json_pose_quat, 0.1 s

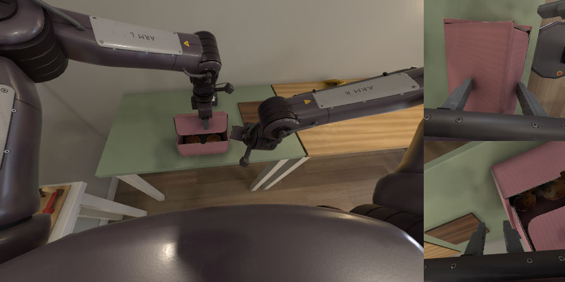R 449 -154 168, 61 4 -79, 21 96 21, 28. L 517 -19 202, 7 0 -100, -100 0 -7, 72. Base. Head -6 57. Camera 125 -8 646, 53 -5 -84, -10 -100 0
{"right": {"position": [0.449, -0.154, 0.168], "rotation": [0.317, 0.134, 0.936, 0.066], "gripper": 0.028}, "left": {"position": [0.517, -0.019, 0.202], "rotation": [0.023, -0.706, 0.708, -0.024], "gripper": 0.072}, "base": [0.000, 0.000, 0.000], "head": [-0.098, 1.000]}

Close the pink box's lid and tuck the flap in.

{"right": {"position": [0.457, -0.179, 0.167], "rotation": [0.242, 0.198, 0.938, 0.151]}, "left": {"position": [0.507, -0.019, 0.185], "rotation": [0.069, -0.703, 0.705, -0.068]}}
